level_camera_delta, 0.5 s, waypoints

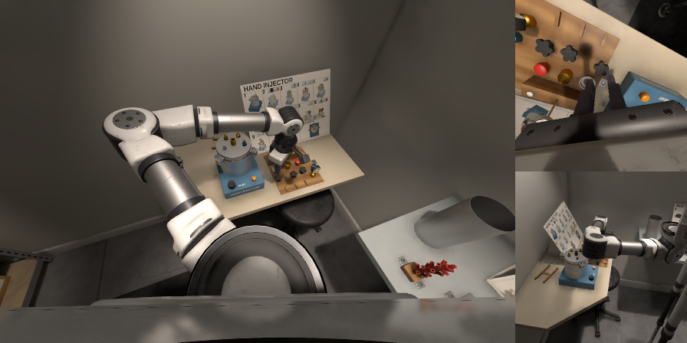R 86 536 392, -1 100 0, -57 0 -82, 22. Base. Head -1 55. Camera 623, 0 82 57, 100 0 0

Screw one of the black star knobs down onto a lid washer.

R502529495500499500500 B500500500 E500500
